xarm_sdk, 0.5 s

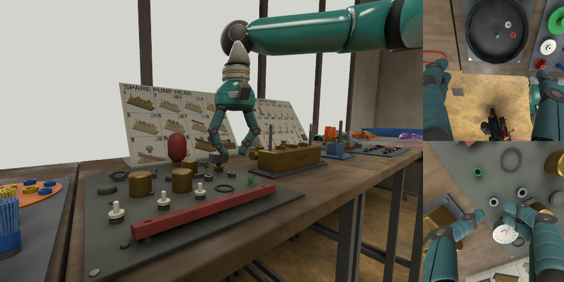R 472 -323 66, 2 2 -100, 42 91 3, 27, tips 0 -22 145, 12 21 146, -12 22 146. L 401 484 192, 0 0 -100, 0 -100 0, 126, tips 0 75 145, 12 -74 147, -12 -74 147. Base. Head -34 6. Camera 162 -52 125, 82 -56 -10, -57 -82 0
right.set_servo_cartesian([472.1, -323.5, 66.2, 178.4, 0.5, 155.0])
right.set_gripper_position(179)
right.move_thumb(0.0, -22.2, 145.2)
right.move_index(11.5, 21.2, 146.5)
right.move_middle(-11.5, 21.7, 146.4)
left.set_servo_cartesian([400.6, 484.2, 191.8, -179.9, 0.1, 0.0])
left.set_gripper_position(850)
left.move_thumb(0.0, 75.1, 145.4)
left.move_index(11.5, -74.1, 146.5)
left.move_middle(-11.5, -74.1, 146.5)
base.move(0.0, 0.0, 0.0)
head.move(-34.5, 5.8)

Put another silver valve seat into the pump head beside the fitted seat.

right.set_servo_cartesian([472.5, -323.0, 56.4, 178.2, 0.6, 155.0])
right.set_gripper_position(181)
right.move_thumb(0.0, -22.6, 145.1)
right.move_index(11.5, 21.1, 146.3)
right.move_middle(-11.5, 21.5, 146.3)
left.set_servo_cartesian([400.8, 483.9, 192.0, -179.9, 0.1, 0.0])
base.move(0.0, -0.1, 0.0)
